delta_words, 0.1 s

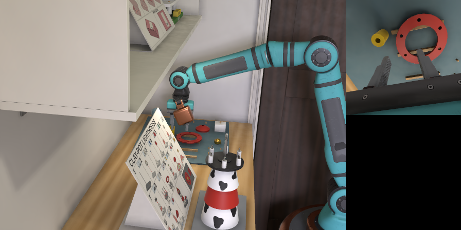R 50 728 1682, 0 100 0, 100 0 -9, 52. Camera 1557, 1 37 93, 100 -3 0

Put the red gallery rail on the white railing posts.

R left 1 down 12 away 10 cw 1
